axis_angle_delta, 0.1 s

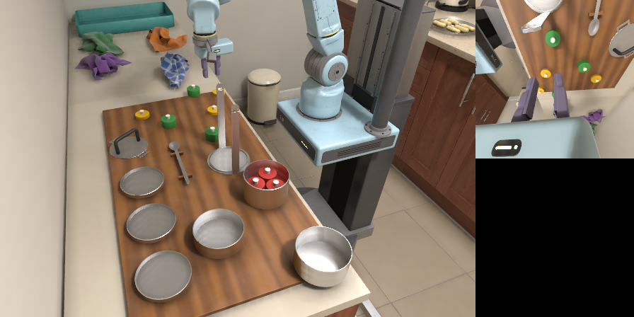R 483 26 1090, 0 0 -100, 99 12 0, 27. Base. Camera 730 971 1544, -27 -74 -62, -94 34 0

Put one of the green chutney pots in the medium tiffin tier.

position: 0.3 -0.8 -2.8; rotation: 0.01 0.00 -1.00 9.0
